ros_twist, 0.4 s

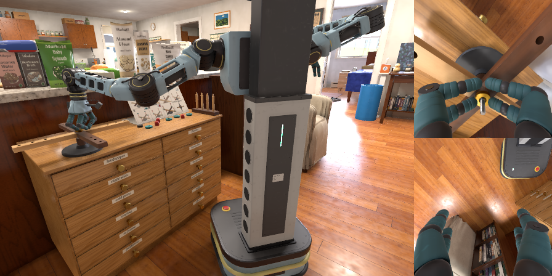R 322 -426 932, 0 0 -100, 0 100 0, 112, tips 19 -66 131, 19 66 131, -19 66 131, -19 -66 131. L 119 744 769, -1 6 -100, -96 27 3, 3, tips 19 10 107, 19 -9 106, -19 -16 109, -19 16 110. Base. Camera -847 417 1036, 92 -19 -34, -21 -98 -3

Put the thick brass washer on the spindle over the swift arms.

right_twist: {linear: {x: 0.000, y: 0.000, z: 0.000}, angular: {x: 0.00, y: 0.00, z: 0.00}}
right_gripper: {position: 0.112}
right_thumb: {thumb_x: 0.000, thumb_y: 0.000, thumb_z: 0.000}
right_index: {index_x: 0.000, index_y: 0.000, index_z: 0.000}
right_middle: {middle_x: 0.000, middle_y: 0.000, middle_z: 0.000}
right_ring: {ring_x: 0.000, ring_y: 0.000, ring_z: 0.000}
left_twist: {linear: {x: 0.000, y: 0.000, z: 0.000}, angular: {x: 0.00, y: 0.00, z: 0.00}}
left_gripper: {position: 0.030}
left_thumb: {thumb_x: 0.000, thumb_y: 0.034, thumb_z: 0.005}
left_index: {index_x: 0.000, index_y: -0.035, index_z: 0.008}
left_middle: {middle_x: 0.000, middle_y: -0.036, middle_z: 0.010}
left_ring: {ring_x: 0.000, ring_y: 0.036, ring_z: 0.009}
cmd_vel: {linear: {x: 0.000, y: 0.000}, angular: {z: 0.000}}
